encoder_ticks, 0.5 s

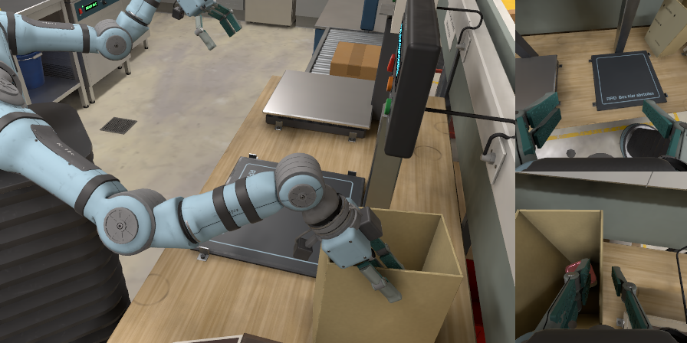R joints 46 52 59 31 -74 9, 508 -644 244, 52 -37 -77, -58 -81 0, 34. L joints 71 -2 72 32 -111 -30, 583 76 374, 39 -51 -76, -79 -62 1, 120. Torso joints 480. Camera 113 -927 775, 40 70 -60, 87 -49 1
2574,2641,2724,2396,1202,2152,34,2850,2020,2869,2408,780,1712,120,480

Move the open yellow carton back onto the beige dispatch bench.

2610,2712,2911,2440,996,2217,108,2851,2021,2865,2408,782,1711,120,480
